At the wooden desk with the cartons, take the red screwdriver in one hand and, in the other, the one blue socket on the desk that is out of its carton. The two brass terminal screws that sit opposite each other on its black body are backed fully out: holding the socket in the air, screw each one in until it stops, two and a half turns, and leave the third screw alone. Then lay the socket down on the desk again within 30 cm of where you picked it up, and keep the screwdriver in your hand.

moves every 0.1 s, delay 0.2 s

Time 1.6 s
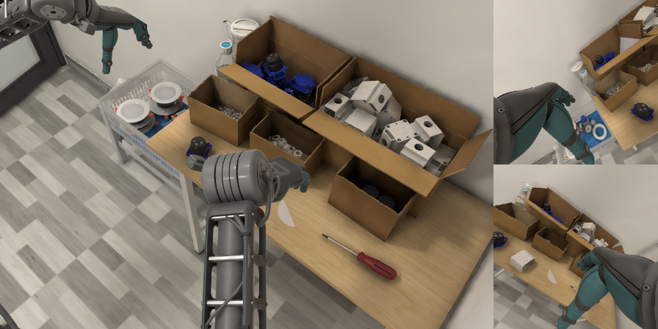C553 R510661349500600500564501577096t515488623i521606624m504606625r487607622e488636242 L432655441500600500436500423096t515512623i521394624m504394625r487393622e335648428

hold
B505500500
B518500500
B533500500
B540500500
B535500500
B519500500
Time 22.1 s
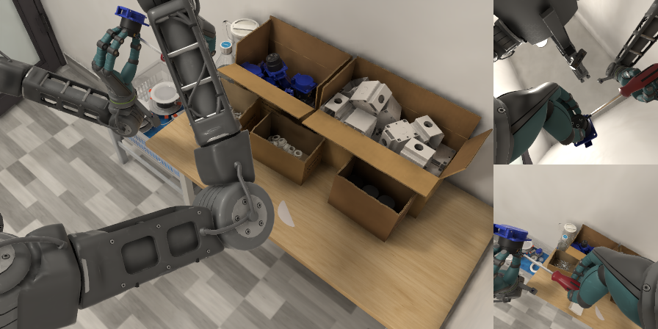C553 R468634408473596490560525576018t515530623i522563625m504564624r488562621e494639329 L438636433542423549549564559027t515475624i523433625m506433625r489456556e346657434

R499500500e502497498 L502500498t505478494
R505500496e508494491
R510500491501499499500e514490482 L502500498500500501500
R510500491506500495500e516492476 L501498498496499505500e488506498
R506500494513500490500e513498474 L499497499490499510500t502479494m500508497e476509497
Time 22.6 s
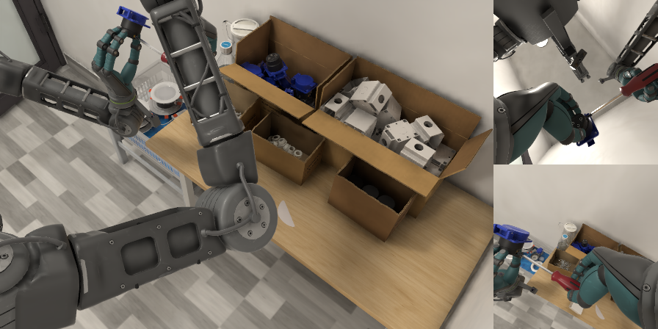C553 R469634407472596490559525577018t516530623i522564625m504564624r488562621e495638328 L438636433542424549549565559027t517475624i523433625m506433625r489456556e346657434

R500501496518500486500t501528489e510505473 L497497499485499514500
R497501496520500483500e507509473 L497496498482500516500t500480494i499510497m500507497
R498500496523500480500 L498494498480500517500
R498501496525500479500 L499494499478500519500
R497502495527500477500 L499494499477500520500t501478494i498511497m499508497
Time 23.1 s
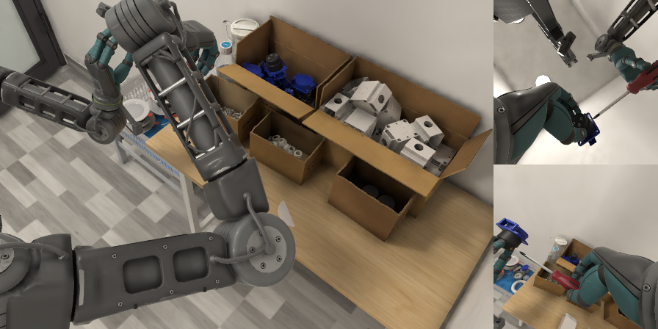C553 R471634405494598517561490579018t516531623i522564625m504564624r488562621e501638315 L438636433555447564532585542027t518475624i524433625m506434625r489456556e336660434

R497503495528500477500 L499494499476500521500t501477493i498512497m499509497
R498504496528500477500 L499494500476500520500
R499504497527500477500e496516465 L500494500476501520500t501476493m500510497e488494503
R499505497527500477500e494516469 L501494501477501520500t501477493e495492505
R499505498527500477500e492517473 L501494502477500520500e502492506
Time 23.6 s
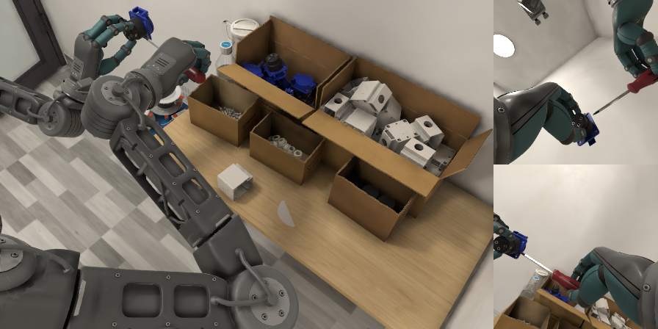C553 R472635404530574560545434560018t516531623i522564625m504564624r488562621e502646297 L438635433565500576498600502027t517475624i523432625m506433625r489456556e323658434

R500506498527500477500t500527490i498483494e490517478 L502495503477500520500t501478494m500509497e509492507
R500506499527500477500e490515485 L502495502477500520500t501479494e514491508
R501507500527500477500e491514494 L503496502477500520500t500480495i499511497e520490509
R500507501527500477500e492512503 L503497503477500520500t500481495m500508497e524489509
R500507501526500478500e494510510 L503497503477500519500
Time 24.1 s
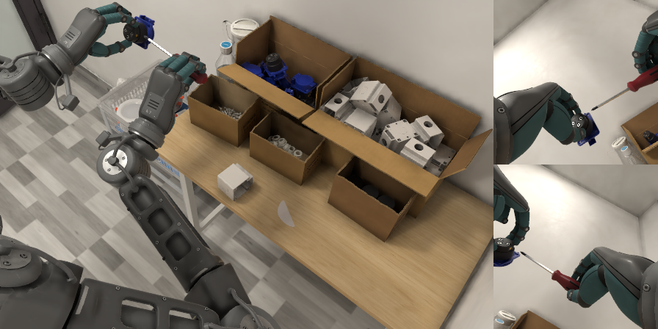C553 R472636404550523583512403519018t516531624i520564625m504564624r488561621e498654284 L439634434556551565465586463027t516475624i524432625m506433625r489456556e325654437

R500506501524499479500t500525490i500484494m500494498 L503497503479500518500t501482495i498510497
R500505502522499481500 L503498503481500517500m500507497e525484508
R498504504519500484500 L503499502483500514500
R496503505515500487500t500526489i500483494 L502499502487500511500t502481495m500508497
R497501503509500493500 L501500501492500506500t502480494
